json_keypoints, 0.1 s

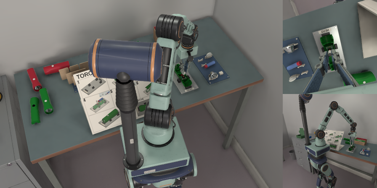R 415 -245 99, 1 0 -100, -17 99 0, 12. Base. Camera -670 190 1355, 61 -11 -79, -21 -98 -3
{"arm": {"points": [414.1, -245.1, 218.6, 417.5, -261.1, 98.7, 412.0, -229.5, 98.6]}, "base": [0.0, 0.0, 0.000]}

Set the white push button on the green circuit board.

{"arm": {"points": [414.2, -245.2, 215.2, 416.6, -255.1, 95.2, 413.1, -235.0, 95.2]}, "base": [-0.1, 0.0, 0.000]}
